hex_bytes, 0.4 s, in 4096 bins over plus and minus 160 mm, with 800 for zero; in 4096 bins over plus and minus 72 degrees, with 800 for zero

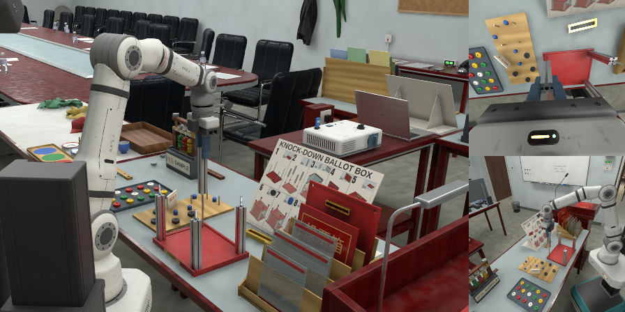R -87 491 1457, 0 100 0, 59 0 -80, 22. Base. Camera 755, 1 32 95, 100 -2 0

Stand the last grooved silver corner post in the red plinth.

8047FDADC800800800FFF800800800
